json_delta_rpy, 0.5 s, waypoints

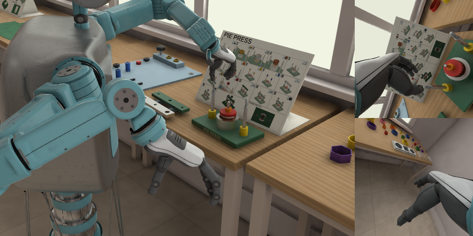R 271 -479 222, 0 0 -100, 96 -29 0, 96, tips 15 -12 123, 21 106 124, 4 106 125. L 518 217 185, -6 37 -93, -96 -27 -4, 38, tips 14 -20 124, 24 -73 126, 6 -73 126. Base. Camera 153 -1137 710, 14 89 -44, 99 -15 1

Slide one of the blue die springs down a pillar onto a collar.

{"right": {"position": {"x": -0.2, "y": 0.0, "z": 0.3}, "rotation": {"roll": -0.1, "pitch": 0.0, "yaw": 0.0}}, "left": {"position": {"x": -87.4, "y": 176.5, "z": -25.1}, "rotation": {"roll": -7.4, "pitch": -1.6, "yaw": 3.0}, "thumb": {"thumb_x": 0.1, "thumb_y": 0.3, "thumb_z": 0.0}, "index": {"index_x": 0.0, "index_y": -0.1, "index_z": 0.0}, "middle": {"middle_x": 0.0, "middle_y": -0.1, "middle_z": 0.0}}, "base": {"forward": 0.0, "left": 0.2, "turn_left": 0.0}}
